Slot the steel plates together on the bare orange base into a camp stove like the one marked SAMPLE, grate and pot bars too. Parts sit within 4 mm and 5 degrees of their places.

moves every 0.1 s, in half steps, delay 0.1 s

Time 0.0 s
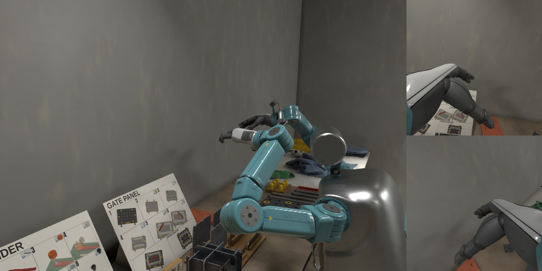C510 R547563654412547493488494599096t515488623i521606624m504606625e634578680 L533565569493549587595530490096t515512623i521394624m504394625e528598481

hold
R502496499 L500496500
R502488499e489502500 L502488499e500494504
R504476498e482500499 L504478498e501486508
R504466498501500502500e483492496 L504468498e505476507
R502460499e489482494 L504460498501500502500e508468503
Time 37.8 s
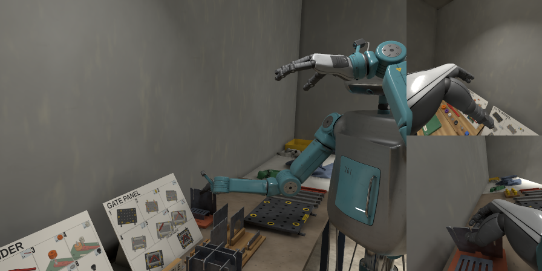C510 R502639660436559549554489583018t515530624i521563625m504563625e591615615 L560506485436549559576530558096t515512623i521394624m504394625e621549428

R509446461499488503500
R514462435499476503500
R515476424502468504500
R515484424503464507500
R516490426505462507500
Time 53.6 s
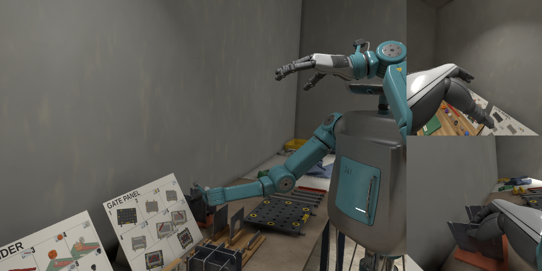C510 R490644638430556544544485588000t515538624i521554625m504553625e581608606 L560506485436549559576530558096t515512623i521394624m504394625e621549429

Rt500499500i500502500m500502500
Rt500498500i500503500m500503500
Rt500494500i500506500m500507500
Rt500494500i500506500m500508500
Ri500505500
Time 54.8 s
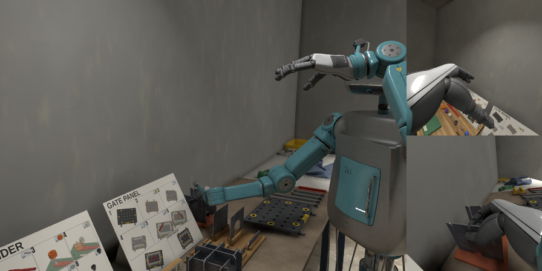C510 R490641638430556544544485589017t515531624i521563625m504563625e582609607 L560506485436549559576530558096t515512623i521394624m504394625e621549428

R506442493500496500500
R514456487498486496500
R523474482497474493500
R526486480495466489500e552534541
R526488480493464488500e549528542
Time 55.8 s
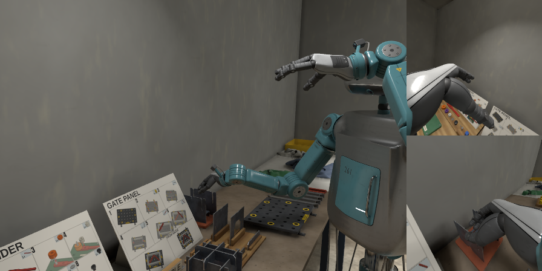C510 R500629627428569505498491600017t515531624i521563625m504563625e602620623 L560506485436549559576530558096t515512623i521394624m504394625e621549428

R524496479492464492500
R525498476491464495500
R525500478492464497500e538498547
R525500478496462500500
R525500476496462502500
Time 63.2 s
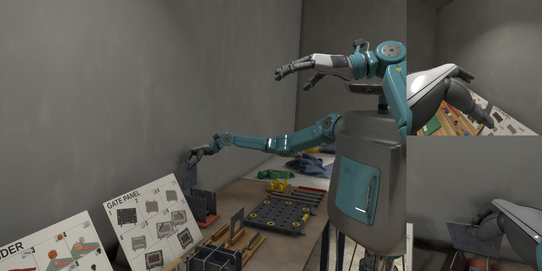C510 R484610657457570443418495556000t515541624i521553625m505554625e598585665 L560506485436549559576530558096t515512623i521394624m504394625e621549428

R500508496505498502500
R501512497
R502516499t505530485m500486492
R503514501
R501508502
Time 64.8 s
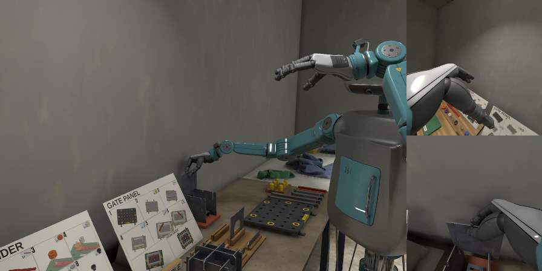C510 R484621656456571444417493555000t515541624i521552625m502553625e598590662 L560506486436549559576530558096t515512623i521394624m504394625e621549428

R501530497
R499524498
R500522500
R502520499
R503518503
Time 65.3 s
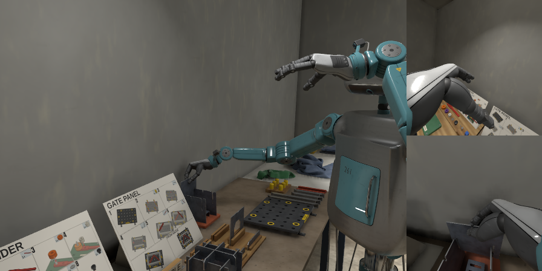C510 R484628655457571444417493555000t515541624i521552625m502553625e597593659 L560506485436549559576530558096t515512623i521394624m504394625e621549428

R504518505
R502518506
R502518506
R502522506
R503528503
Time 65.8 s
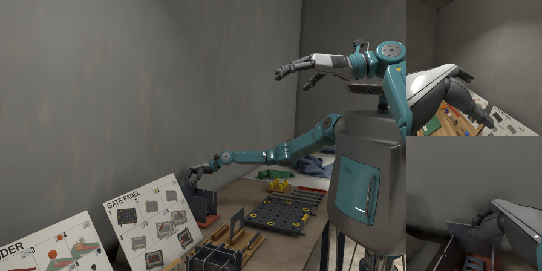C510 R484634656457571444417493555000t515541624i521552625m502553625e597595657 L560506485436549559576530558096t515512623i521394624m504394625e621549428

R502530499
R500530500
R500524500
R502518499
R500514500
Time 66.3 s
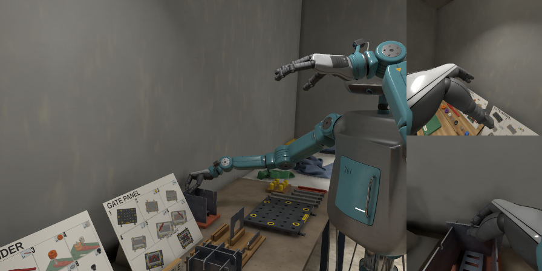C510 R485641656457571444417493555000t515541624i521552625m502553625e595598654 L560506485436549559576530558096t515512623i521394624m504394625e621549428

R500510500
R500506500m503486491
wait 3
Rt502516494i499490495m503492496
Rt499500500i500499500m500499500
Rt500499500i500501500m499501500
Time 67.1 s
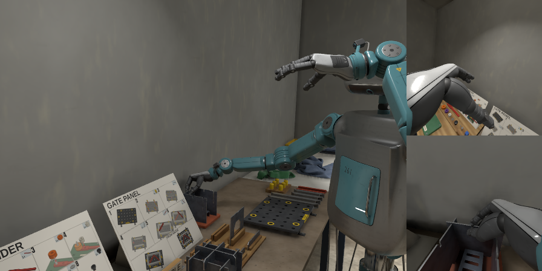C510 R484643656456571444417492555000t515540624i520553625m502553625e595598653 L560506485436549559576530558096t515512623i521394624m504394625e621549428

Rt500499500i500501500m499501500
Rt500499499i500502499m500502499
R500500500t500498499i500502499m500502499
Rt501492500i500509500m499509499
Rm501508501
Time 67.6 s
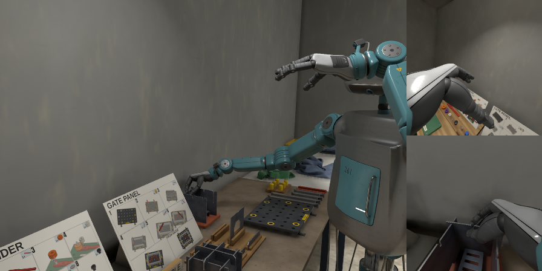C510 R485643656457571445417493555004t514537623i521556624m500557624e595598653 L560506485436549559576530558096t515512623i521394624m504394625e621549428

Ri500505501m503505501
hold
Rm502500500
Rm501500500
hold
hold
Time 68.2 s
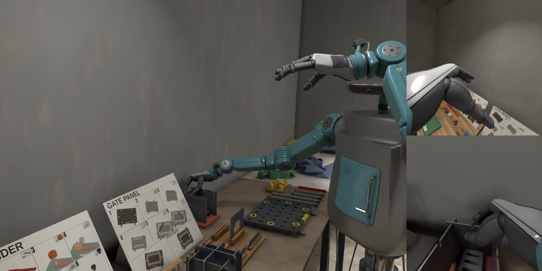C510 R485643656457571445417493555018t515530624i521563625m504563625e595598653 L560506485436549559576530558096t515512623i521394624m504394625e621549428

R500480500
R502460499
R509450492
R519450479
R539460455
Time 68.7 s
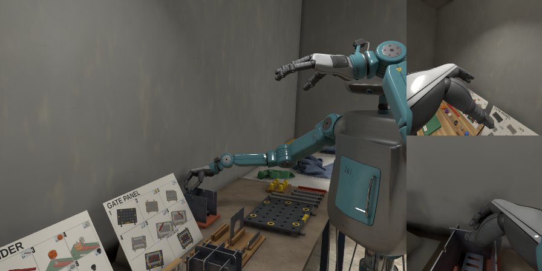C510 R486633654456571445417492556018t515530624i521563625m504563625e599595659 L560506485436549559576530558096t515512623i521394624m504394625e621549428

R560474433497500499500
R571486417
R574490414
R574494414497500499500
R573494417496500500500
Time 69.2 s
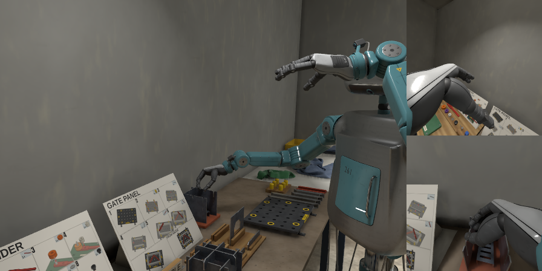C510 R504629634457571444418493556018t515530624i521563625m504563625e617601663 L560506485436549559576530558096t515512623i521394624m504394625e621549428

R573496417
R576498418497500499500
R576500418
R573502417497500499500e549536466
R568506421
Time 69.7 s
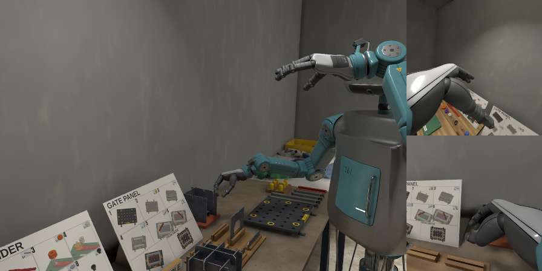C510 R524629613456570443418495557018t515530624i521563625m504563625e631612654 L560506485436549559576530558096t515512623i521394624m504394625e621549428

R563508428
R553510440
R539512455497500499500
R525514472
R513514484
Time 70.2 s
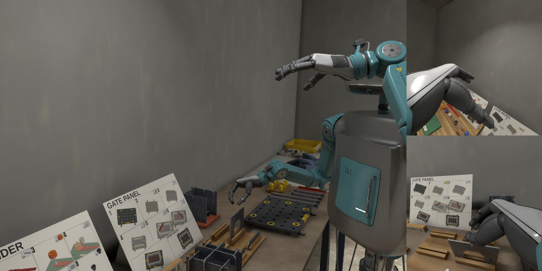C510 R536631599456569443418496558018t515530624i521563625m504563625e641619645 L560506485436549559576530558096t515512623i521394624m504394625e621549429

R506508493500498500500
hold
hold
hold
hold
R498514501
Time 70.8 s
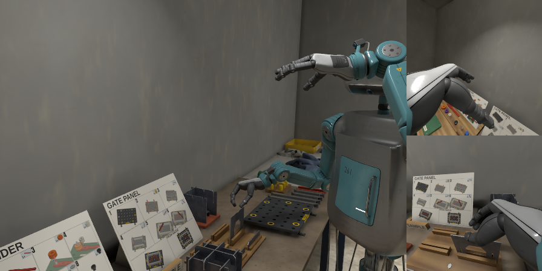C510 R537632598457569442418496557018t515530624i521563625m504563625e641619645 L560506485436549559576530558096t515512623i521394624m504394625e621549429

R498530501
R500538500
R500540500
R500538500
R501532502t500502500i500498500m500497500
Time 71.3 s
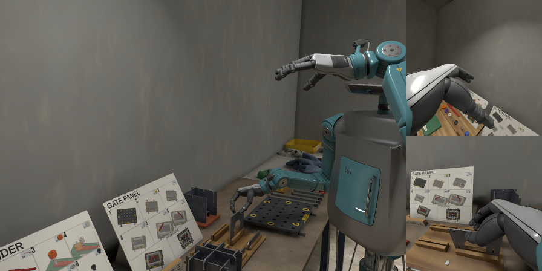C510 R537641598457569442418496557018t515530624i521563625m504563625e644620642 L560506485436549559576530558096t515512623i521394624m504394625e621549429

R500522500t500504500i500496500m500495500
R500512500i500495500m500495500e501498502
R500506500t500504500i500495500m500495500
Rt500504500i500495500m500495500
Ri500495500m500495500
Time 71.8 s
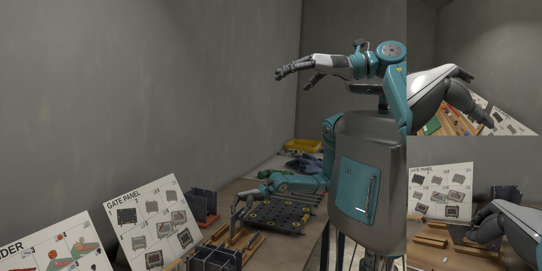C510 R537645598457569442418496557006t516536624i521556625m504556625e645620642 L560506485436549559576530558096t515512623i521394624m504394625e621549428

Rt500504500i500495500m500495500
Rt499504500i500495500m500496500
Rt500505498i500496498m501498498
Rt502518493i499489494m501494496
Rt504529485i499482490m501490494
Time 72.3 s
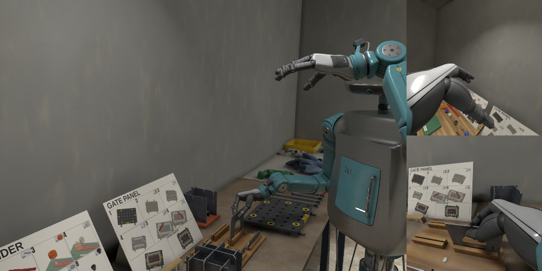C510 R537645598457569442418496557000t515538624i521551625m504553625e645620642 L560506485436549559576530558096t515512623i521394624m504394625e621549428

Rt504531484i499480489m501489494
R500498500m501488494
hold
hold
hold
R500496500
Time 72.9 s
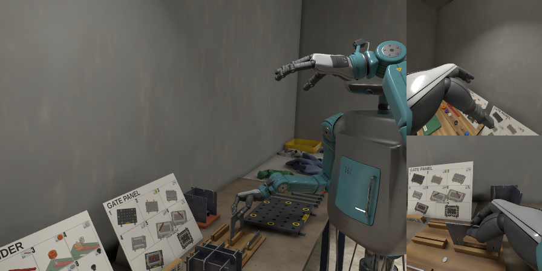C510 R537645598457569442418496557000t515540623i520551625m507553625e645620642 L560506485436549559576530558096t515512623i521394624m504394625e621549428

hold
hold
hold
R500486500
R500470500
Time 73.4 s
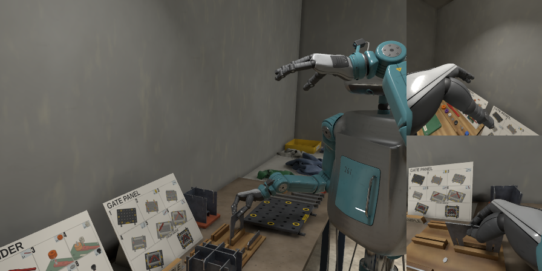C510 R537644598457569442418496557000t515540623i520551625m507553625e644620642 L560506485436549559576530558096t515512623i521394624m504394625e621549428

R500456500
R499448503t505530485m498487493
R490442517
R478436535
R465436556m502491495e457464557
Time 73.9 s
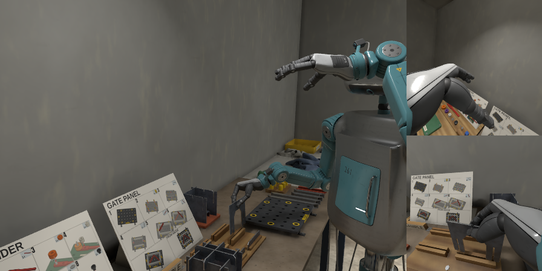C510 R535630602457569442418496557000t515540623i520552625m503551625e639617647 L560506485436549559576530558096t515512623i521394624m504394625e621549428

R455438572e454454565
R448440581e455448563
R447444584t505530484m500490494e459446557
R446450588e463444551
R445456589e464444544
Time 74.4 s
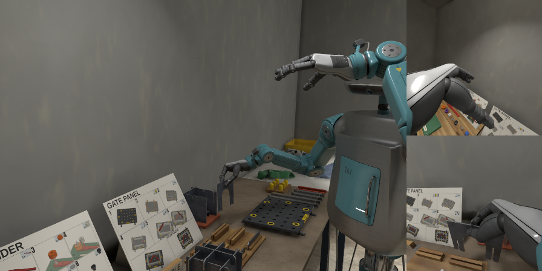C510 R521616622457569442418496557000t516540623i520552625m505551625e628604663 L560506485436549559576530558096t515512623i521394624m504394625e621549428

R444460587e466446536
R448468583e469452529
R458478570e475462522
R467488555e480472513
R478498535e485484506
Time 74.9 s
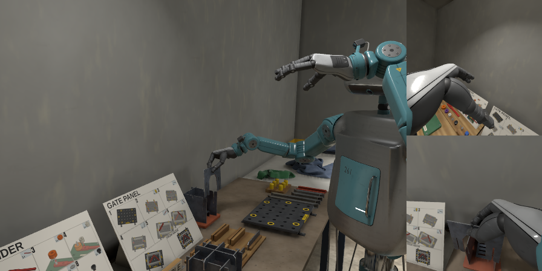C510 R509609642457569442418496557000t516540623i520552625m505552625e620592670 L560506485436549559576530558096t515512623i521394624m504394625e621549428

R488506518e492494501
R495506509e498498501
hold
hold
hold
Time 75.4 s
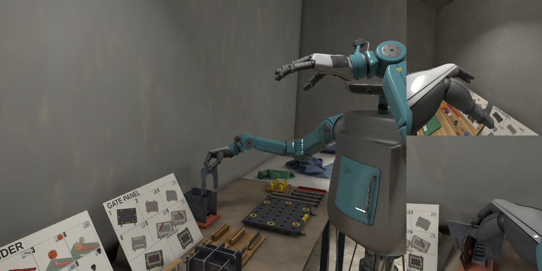C510 R507610645457569442418496557000t516540623i520552625m505552625e619591670 L560506485436549559576530558096t515512623i521394624m504394625e621549428

hold
hold
hold
R502500499
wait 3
R500500500501498502500
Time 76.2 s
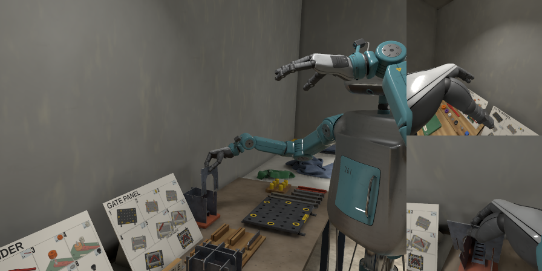C510 R507610645457569442418496557000t516540623i520552625m505552625e620591670 L560506485436549559576530558096t515512623i521394624m504394625e621549428

R500502500502496504500
R501504502504494505500
R501502502505494507500
R503504501506492508500
R503506501503490507500
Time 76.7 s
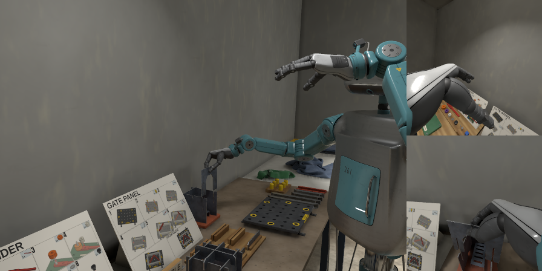C510 R508611645456569442415490552000t516540623i520552625m505552625e621592670 L560506485436549559576530558096t515512623i521394624m504394625e621549428

R501512502502494506500
R500518500
R500518500
R500512500
hold
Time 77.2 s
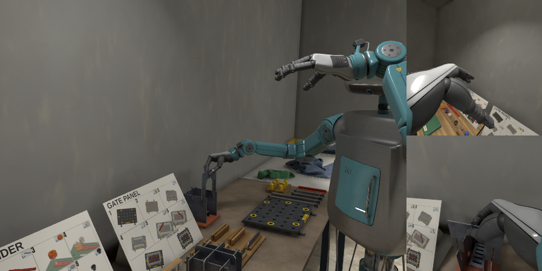C510 R507615645456568442414487550000t516540623i520552625m505551625e622593670 L560506485436549559576530558096t515512623i521394624m504394625e621549428

hold
hold
R500506500
R500514500
R500524500
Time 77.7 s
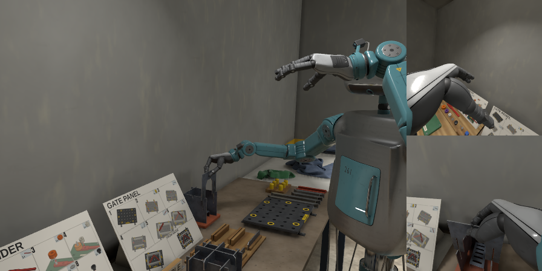C510 R508617645456568442414488550000t516540623i520552625m505551625e622593669 L560506485436549559576530558096t515512623i521394624m504394625e621549428

R500532500
R502538499
R502540499
R500536500
R500530500
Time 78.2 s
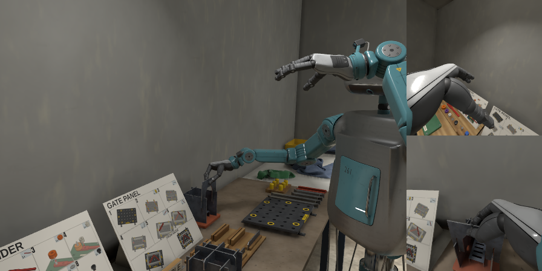C510 R507626645456568442414487550000t516540623i520552625m505552625e622597667 L560506485436549559576530558096t515512623i521394624m504394625e621549428

R500528500
R500530500
R500534500
R500538500
R500538500
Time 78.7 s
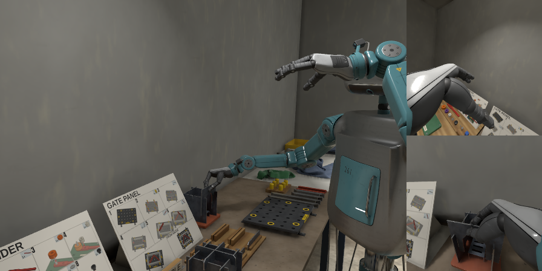C510 R507635645456568442414487550000t516540623i520552625m505551625e622599665 L560506485436549559576530558096t515512623i521394624m504394625e621549428

R502536499
R502526499
R500520500
R500516500
R501514502
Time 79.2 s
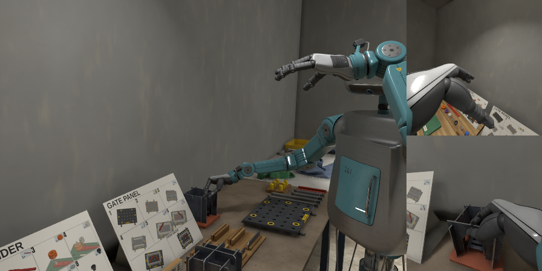C510 R507643645456568442414487550000t516540623i520552625m505552625e621601664 L560506485436549559576530558096t515512623i521394624m504394625e621549428

hold
hold
hold
R500502500t503523490i500484493m500492496
Rt501508497i500495498m500497499
Rt500499500i501500500m500501500
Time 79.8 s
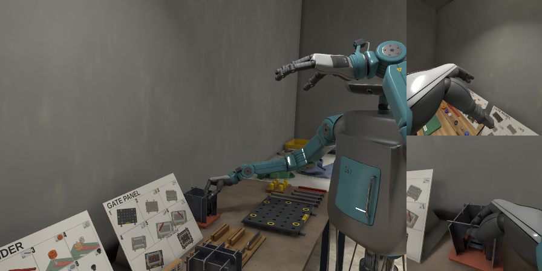C510 R507643645456568442414487550000t516540623i517552625m505552625e621601664 L560506485436549559576530558096t515512623i521394624m504394625e621549428

Rt500499500i502501500m500501500
Rt500499500i501502500m500502500
Rt500498500i501502500m500502500
Rt500494500i501506500m500507500
Rt499492500i501508500m500508500
Rt499495500m500507500
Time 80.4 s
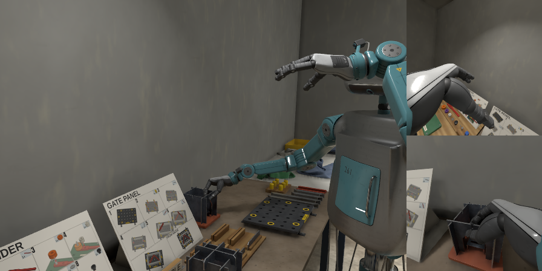C510 R507643645456569442414488550008t516534624i520558625m505558625e621601664 L560506485436549559576530558096t515512623i521394624m504394625e621549428

hold
hold
Rt500500501
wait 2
R500478500
R501458497
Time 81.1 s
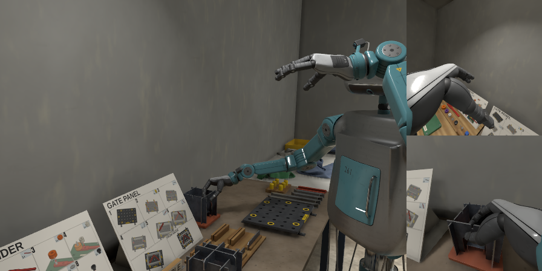C510 R507643645456569442414488550017t515531625i521563625m505563625e621601664 L560506485436549559576530558096t515512623i521394624m504394625e621549428

R503444488502498499500
R509444470501498497500
R514458437500500489500
R522478408501502482500
R524490394502502475500
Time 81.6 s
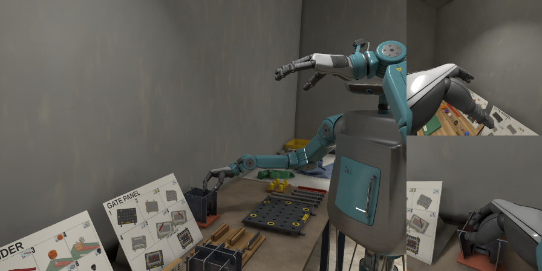C510 R510631635460571442414492550017t515531625i521563625m505563625e622604661 L560506486436549559576530558096t515512623i521394624m504394625e621549428

R526498389502502469500
R526504389502502469500
R526510389501500471500
R526514389502500475500e451520456
R528516388507500480500
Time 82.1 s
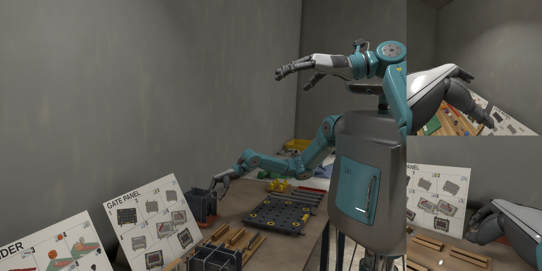C510 R517632606478580444415513551017t515531625i521563625m505563625e612611651 L560506485436549559576530558096t515512623i521394624m504394625e621549429

R528518388512500488500
R528520388516498497500
R530524387519498505500
R531526389522500510500
R531528389523502512500e492526414
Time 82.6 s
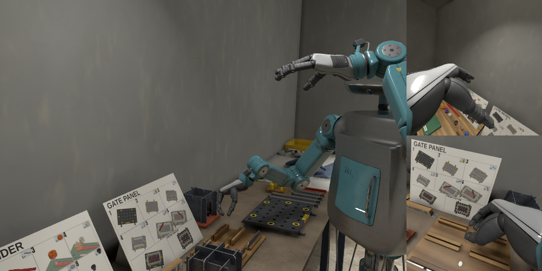C510 R525637577482588456416509553017t515531625i521563625m505563625e605619631 L560506485436549559576530558096t515512623i521394624m504394625e621549429

R530532392523502512500e493522414
R526536402520502511500e498518418
R521536417515502509500e502514428
R516534441509500505500
R512530462504500500500
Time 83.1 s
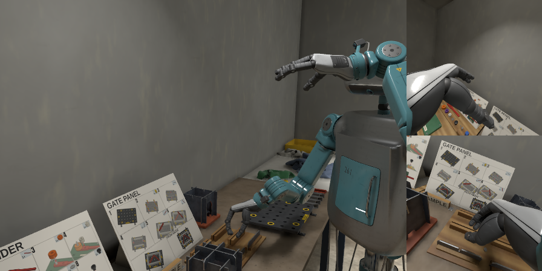C510 R532646552472592472417492555017t515531625i521563625m505563625e604623612 L560506485436549559576530558096t515512623i521394624m504394625e621549429

R507524480502500499500
R503514492
R500508500
hold
hold
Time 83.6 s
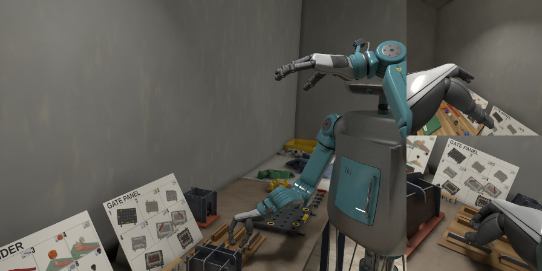C510 R533651549472592473417491555017t515531625i521563625m505563625e605624609 L560506485436549559576530558096t515512623i521394624m504394625e621549429

R500500500
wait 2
R500514500
R498532501
R498542501
R500544500
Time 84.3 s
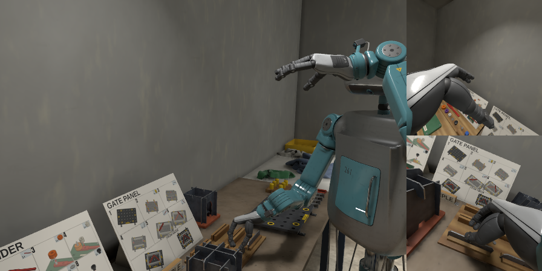C510 R533655549473592473417491555017t515531625i521563625m505563625e606624609 L560506485436549559576530558096t515512623i521394624m504394625e621549429

R500542500
R500536500t500504500i500498500m500498500
R500524500t500506500i500496500m500495500e500500504
R500514500i500496500
R500506500t500505500i500496500m500495500
